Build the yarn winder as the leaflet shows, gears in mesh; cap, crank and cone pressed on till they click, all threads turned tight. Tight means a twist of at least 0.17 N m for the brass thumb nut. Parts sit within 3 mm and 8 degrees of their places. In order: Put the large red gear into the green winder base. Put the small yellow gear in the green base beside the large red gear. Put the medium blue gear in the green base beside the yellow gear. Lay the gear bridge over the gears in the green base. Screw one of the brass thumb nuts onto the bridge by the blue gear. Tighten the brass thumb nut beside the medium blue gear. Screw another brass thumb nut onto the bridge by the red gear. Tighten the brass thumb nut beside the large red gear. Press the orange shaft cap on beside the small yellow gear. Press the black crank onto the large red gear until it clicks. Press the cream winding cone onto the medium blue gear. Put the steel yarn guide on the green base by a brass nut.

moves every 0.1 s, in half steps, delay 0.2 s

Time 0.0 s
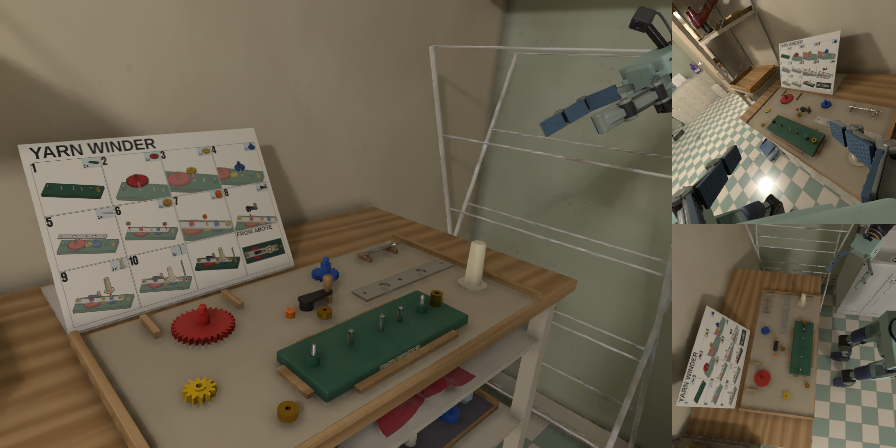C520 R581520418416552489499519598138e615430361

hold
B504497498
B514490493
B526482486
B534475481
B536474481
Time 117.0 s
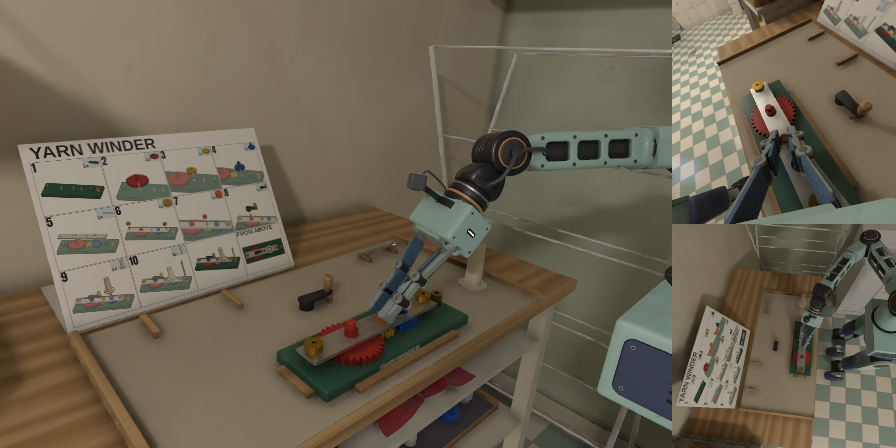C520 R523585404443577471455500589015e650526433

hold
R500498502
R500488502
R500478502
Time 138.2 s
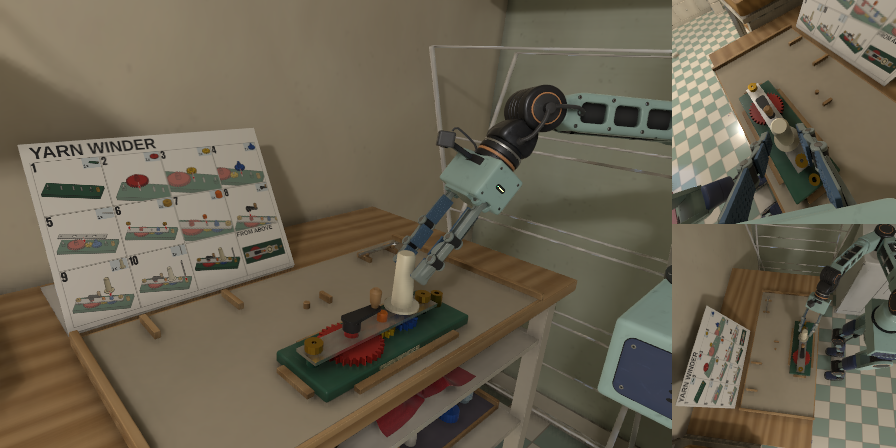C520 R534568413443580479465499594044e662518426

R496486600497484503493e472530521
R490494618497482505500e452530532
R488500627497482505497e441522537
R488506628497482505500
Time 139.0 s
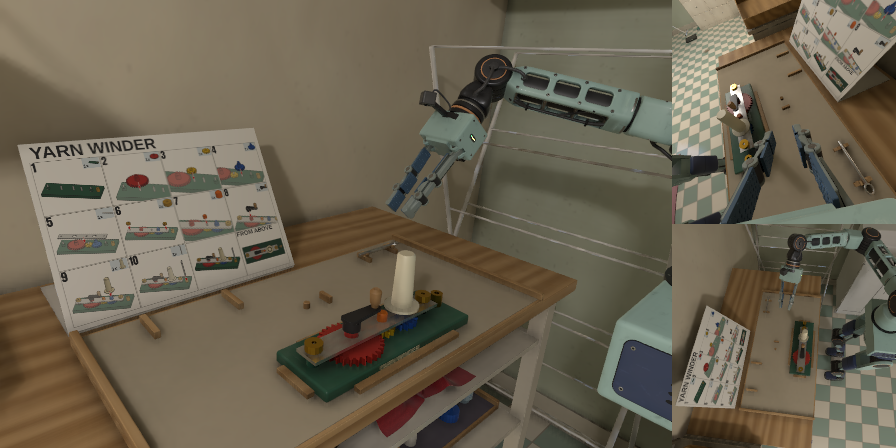C520 R533559455446575463445501583031e645522436

R490514603501488504500
R492532584501490504500
R493554564500492502500
R496574536
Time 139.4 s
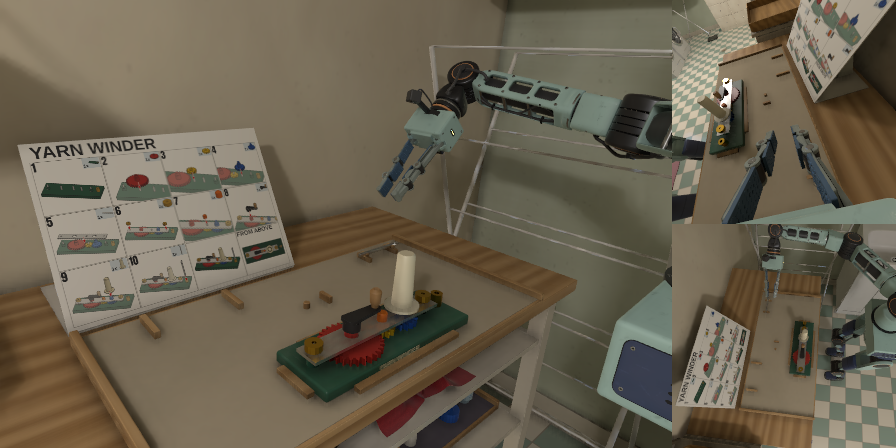C520 R531560480447571454435501576028e623520444

R497582515
R501582504
R500574502
R500558502
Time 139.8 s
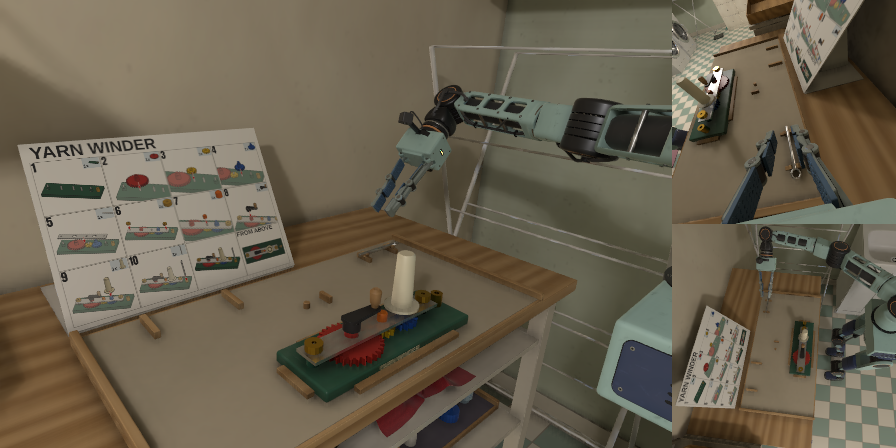C520 R530574489448570451432500573028e607524445

R499536502
R500516500
hold
hold
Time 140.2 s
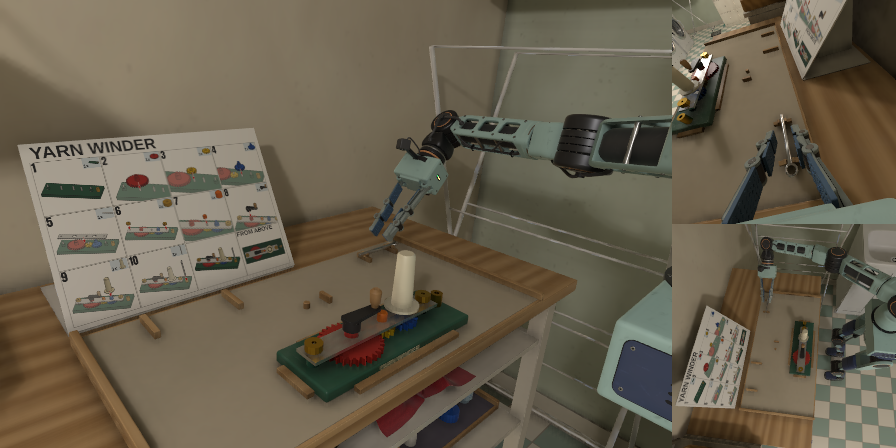C520 R529586489448570452432500573028e605530444

hold
R498506500500500500497
R498514499500500500494
R495526495
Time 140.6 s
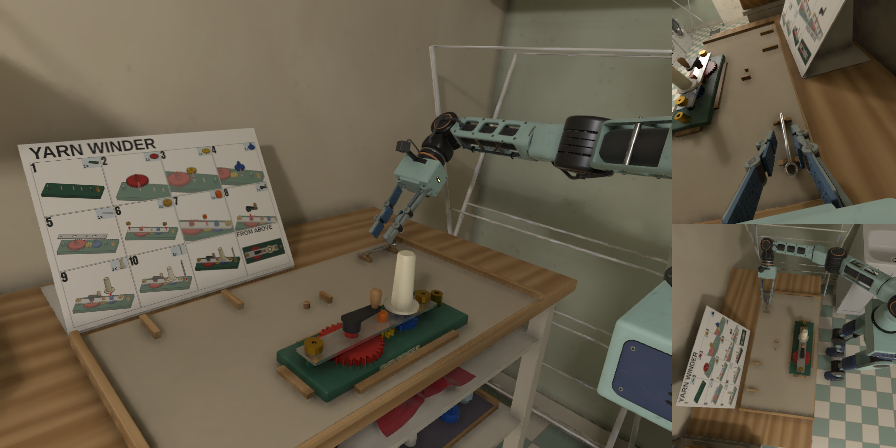C520 R530587489448571452432500573028e606530444

R495532495
R495528495
R497518497
R500508498
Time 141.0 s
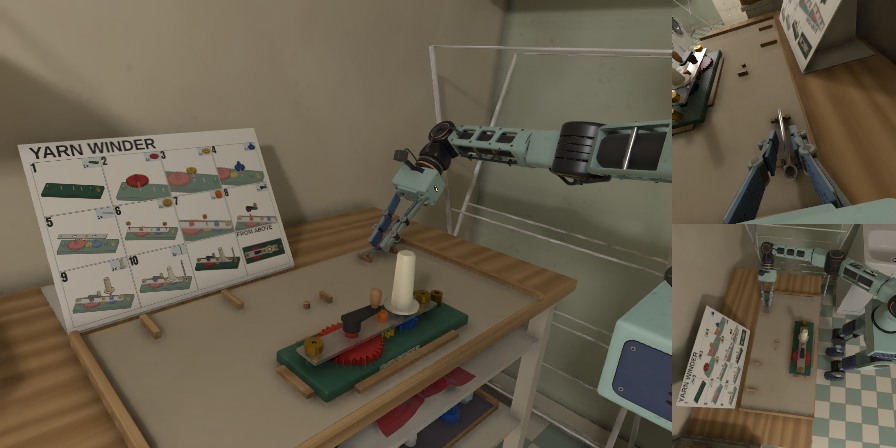C520 R529592488448571452432500573022e605532444

R500504500
R500502500500500500478
hold
hold
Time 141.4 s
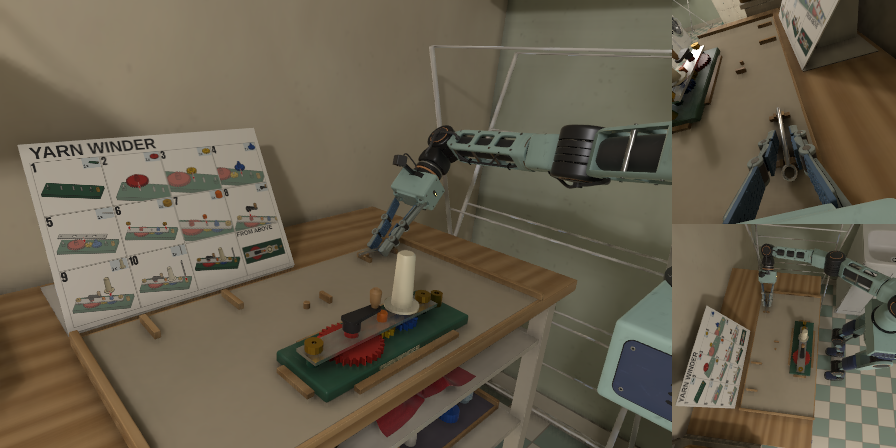C520 R528594488448571452432500573022e605534444

hold
hold
hold
hold
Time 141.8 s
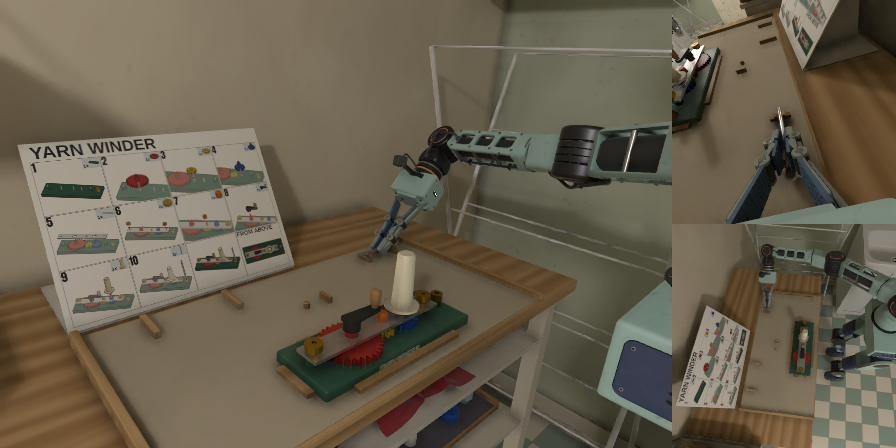C520 R529594487448571452432500573007e605534443

hold
R499492502
R499480502
R499458502
R500440500
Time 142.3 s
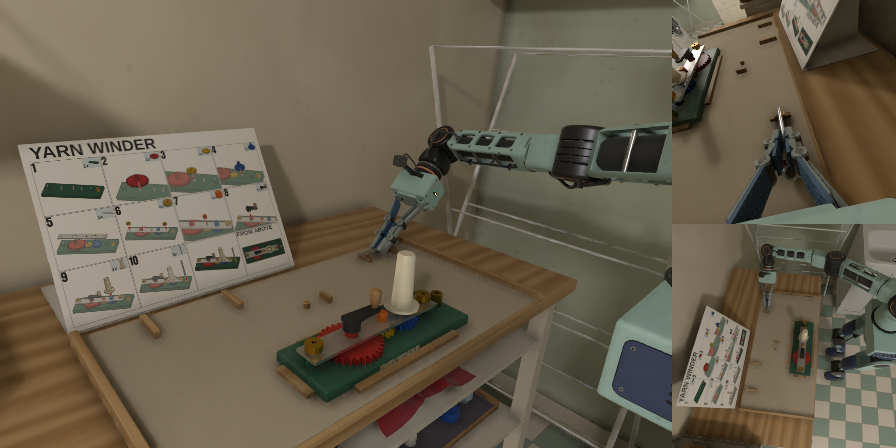C520 R529594487448571452432500574006e605534444

R501434498498502500500
R503434495495504497500
R504450485487514491500
R508466473479524482500
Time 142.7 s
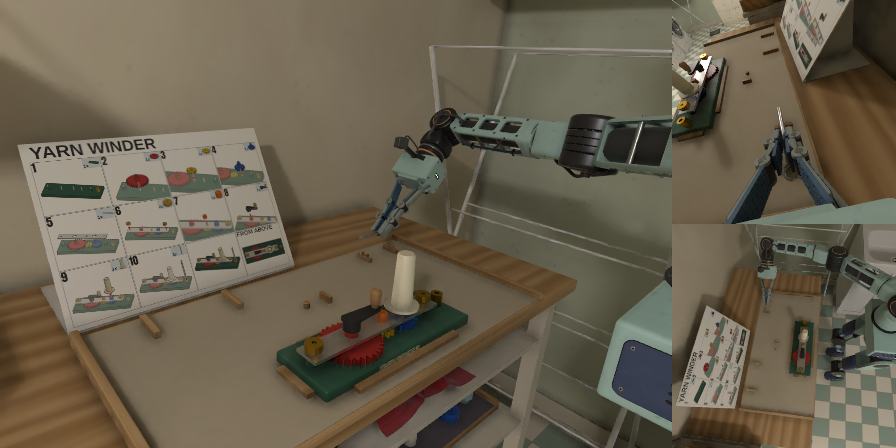C520 R528583488448571452433500574006e608529444

R513482460468536471500
R515490451460548462500e555504491
R517496444457552459500e561502487
R519496444457554459500
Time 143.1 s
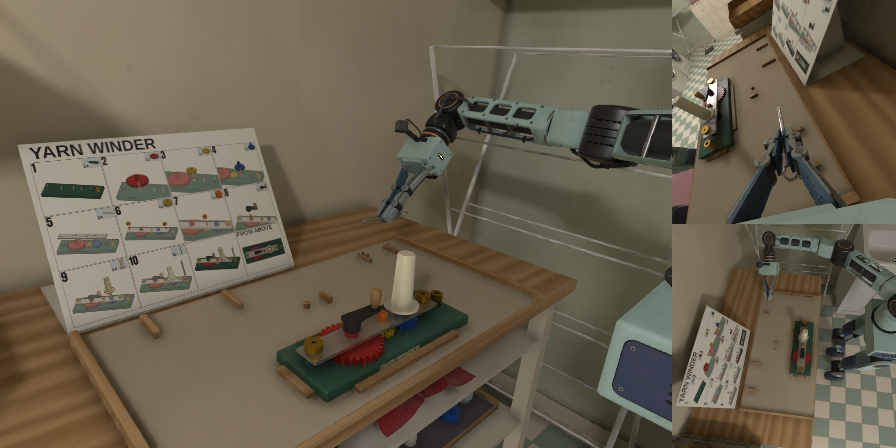C520 R530575482449571451448520583006e617525444

R519496444457554457500
R517496444457554457500
R517496442456554455500
R519496444458552455500
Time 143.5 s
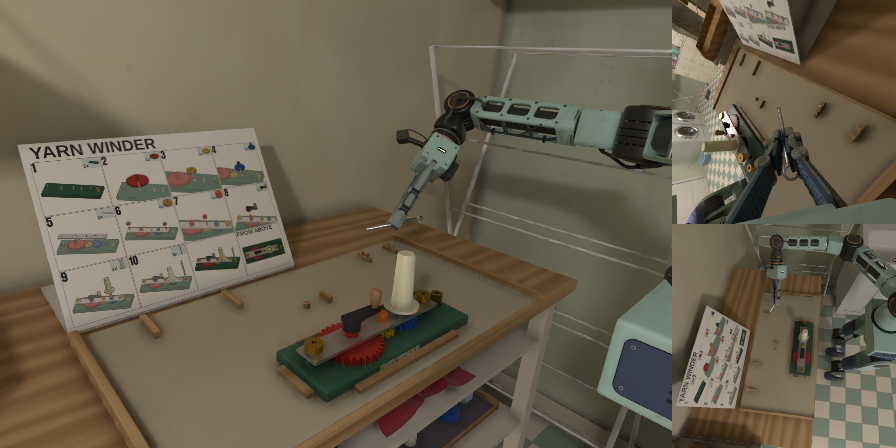C520 R534574470452571449495556583006e629524442

R519496444460554452500
R517494444460554454500
R517494442460554454500
R517496444462554454500e528462487
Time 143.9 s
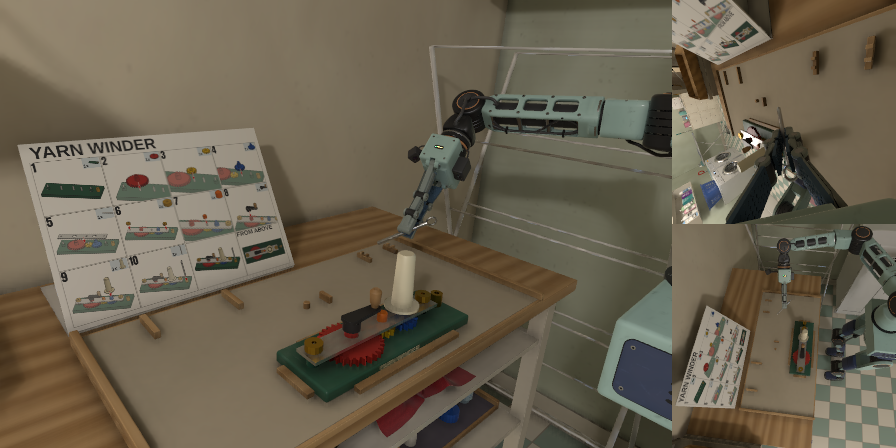C520 R538573457455571447547570554006e638517440

R518496446461554452500
R517494444462552454500
R517496444461554452500
R518496446463552451500
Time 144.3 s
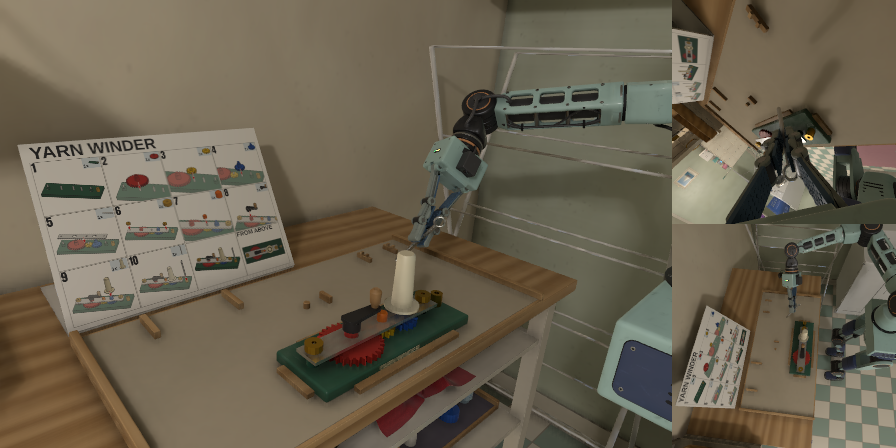C520 R542572445458571444583555507006e645508437

R517496451468548454500e513462486
R516496455472544460500e516482488
R511496469479532472500
R507498480487518482500
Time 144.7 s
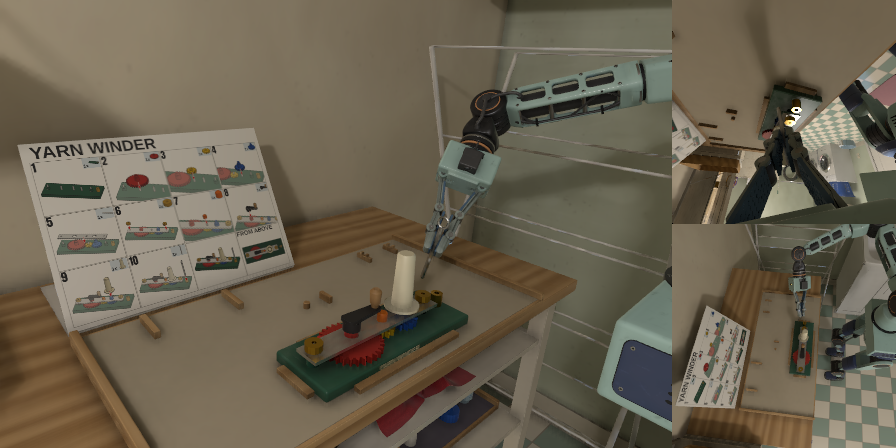C520 R546571433461571442590519462006e648497433

R502500489494508491500
hold
hold
hold
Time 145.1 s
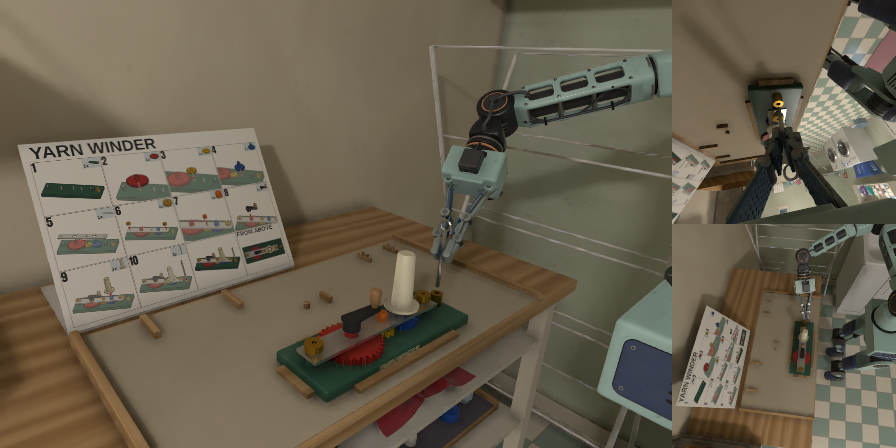C520 R547571428462571441584501446006e649493432

R500502500
R502504500500498500500
R501508498
R500508500
R500508500
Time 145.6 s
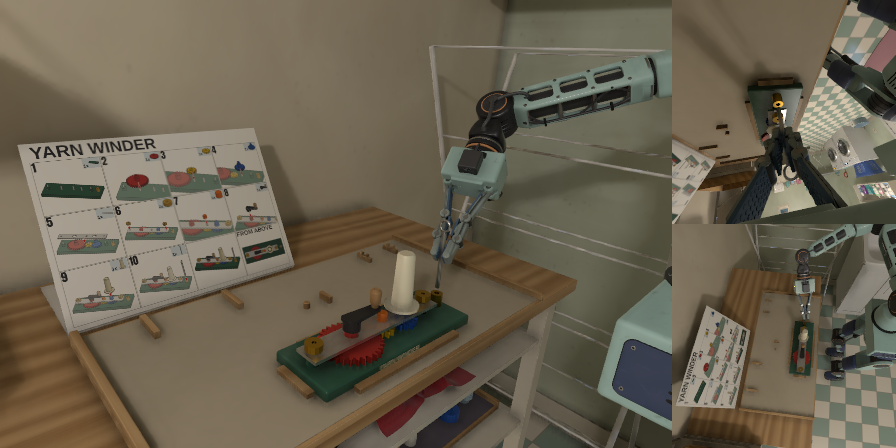C520 R547571427462571441584500446006e649494432

R500510500
R500512500
R500512500
R500512500
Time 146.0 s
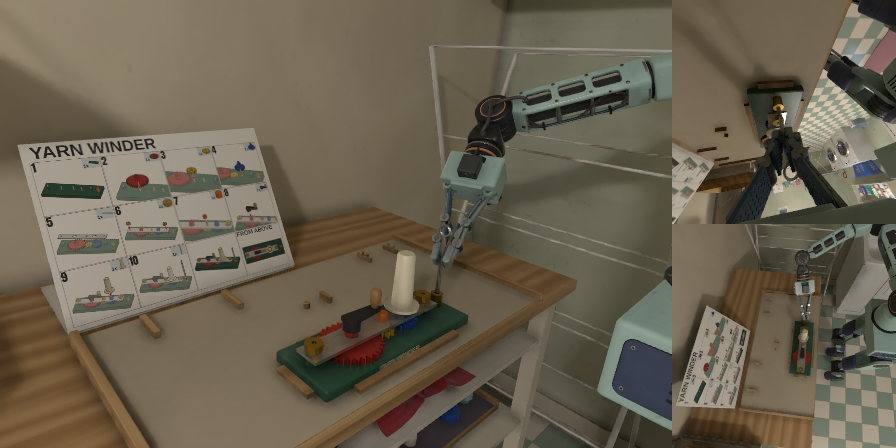C520 R548574427462571440585500447006e649495433

R500510500
R500510500
R500512500
R500512500
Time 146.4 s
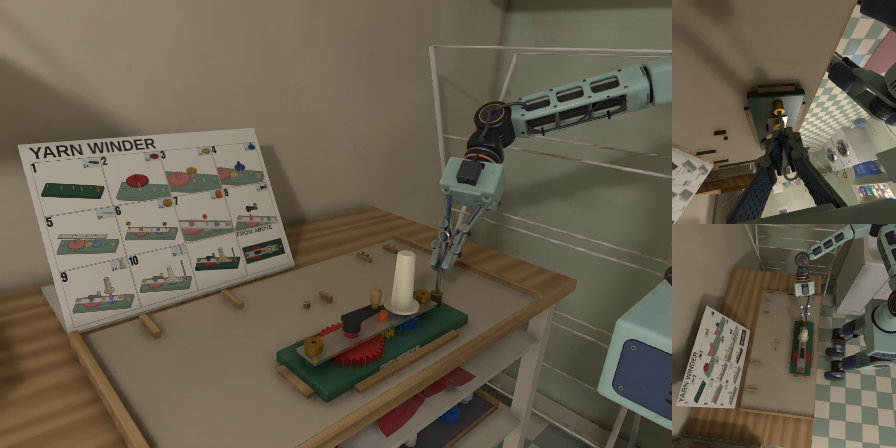C520 R547576427462571440585500447006e648496433

R500510500
R500506500
hold
hold
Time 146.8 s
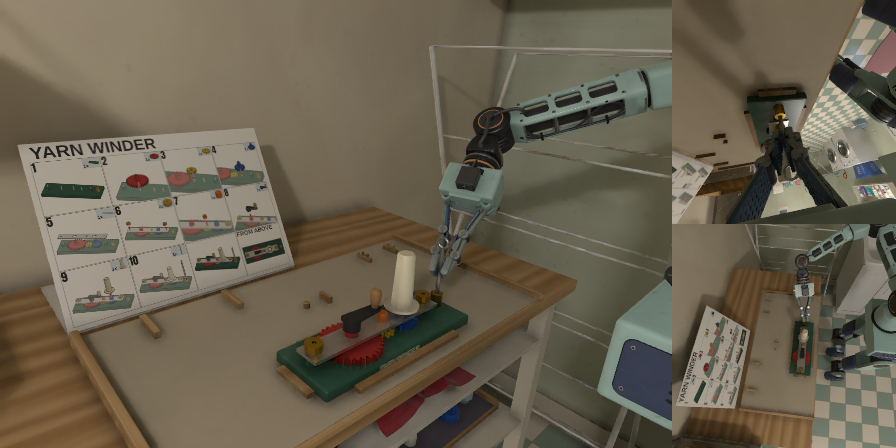C520 R547579427462571440584500447006e648498433

R500500500500500500519
hold
hold
hold
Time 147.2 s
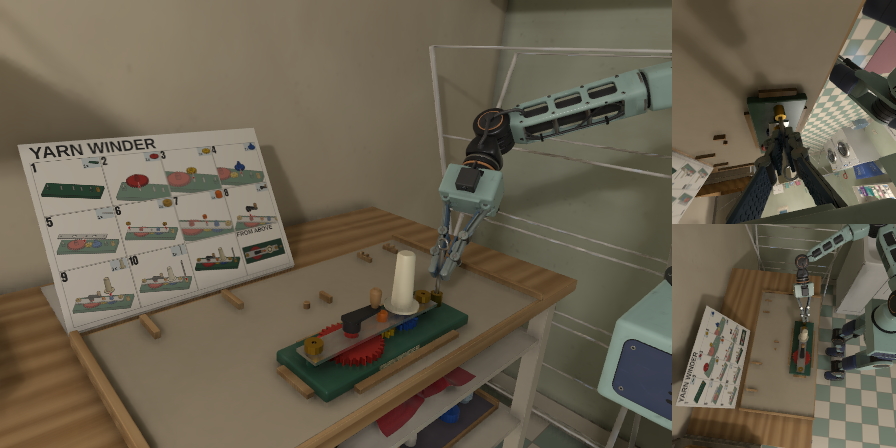C520 R547579427462571440584500447008e648498433

hold
R503496503
R506490509500500500503
R510476516
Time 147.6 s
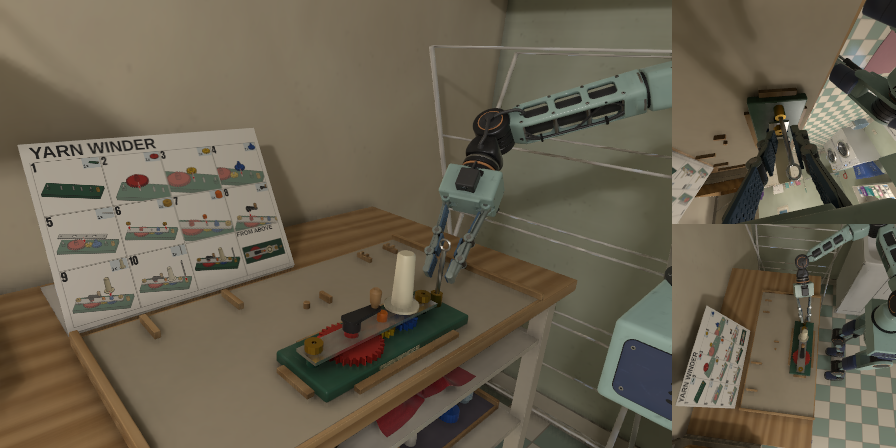C520 R547579427462571440585500447026e648498433

R516460523500500500508
R516446523e512482489
R510438516500500500514e516498490
R507428513e514494490
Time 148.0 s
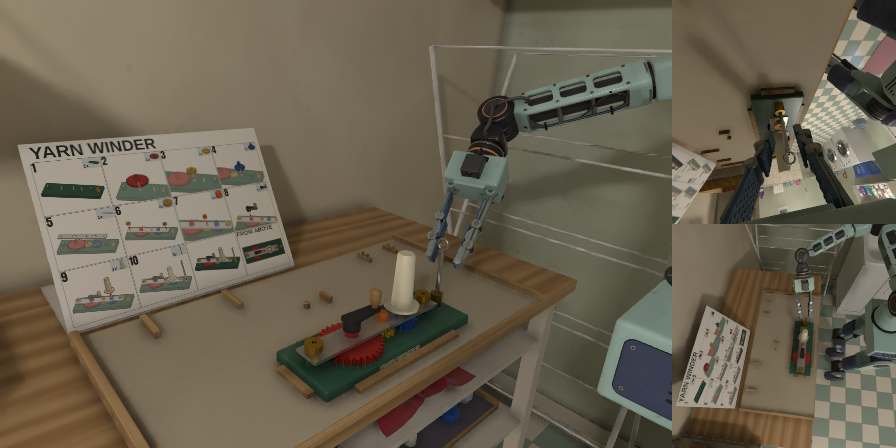C520 R550572431462571440584500446037e649495432

R507420513500500500515e508480490
R505420511e504484493
R506428509498498500506e503498497
R505448505e503498497
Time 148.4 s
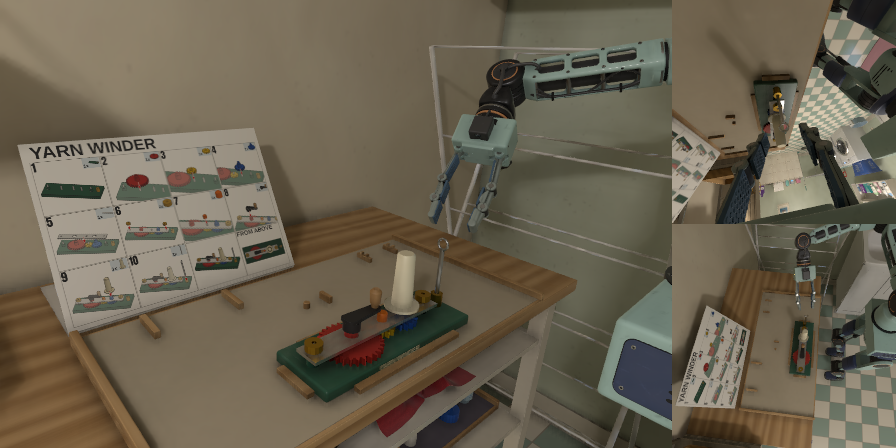C520 R552556434462571441584501446058e652492430

R503468503498500500500e500494498
R500484502
hold
R498500500
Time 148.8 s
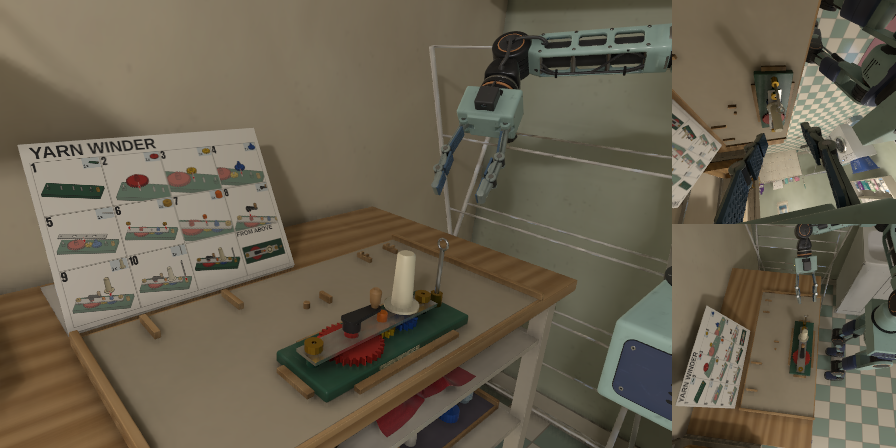C520 R553546435462571441584500447060e653490429

hold
R500500500
hold
hold
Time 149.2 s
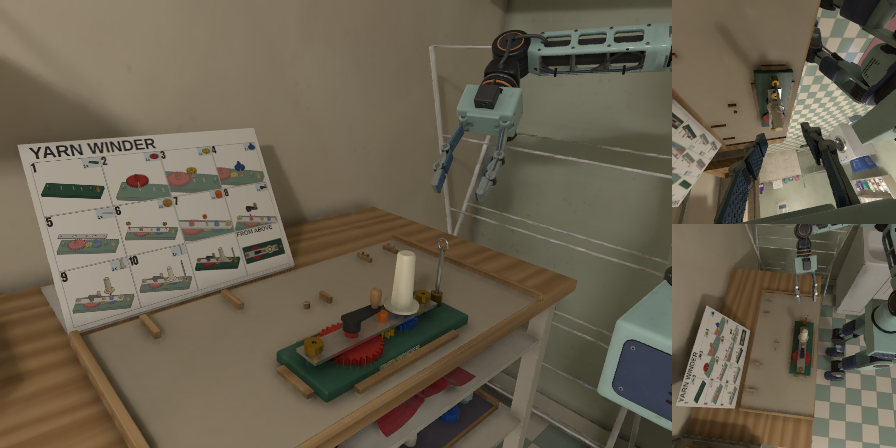C520 R553546435462571440585500447060e653490429

hold
hold
hold
hold
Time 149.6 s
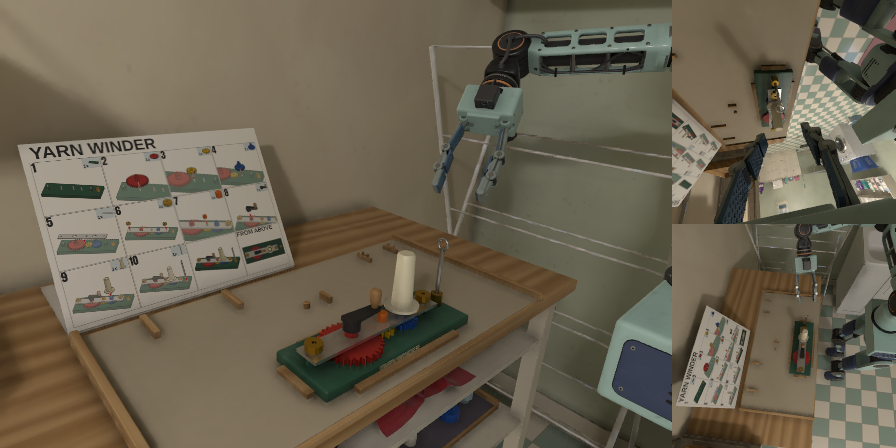C520 R553546436462571440585500447060e653490429

hold
hold
hold
hold
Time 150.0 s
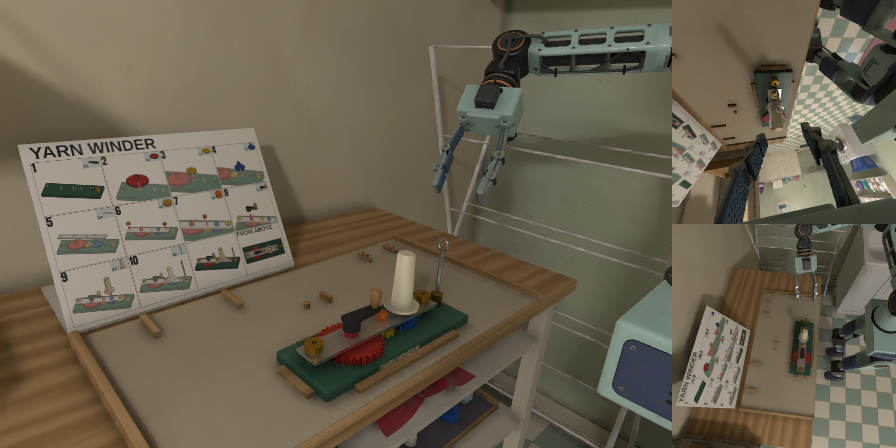C520 R553546436462571440585500447060e653490429

done
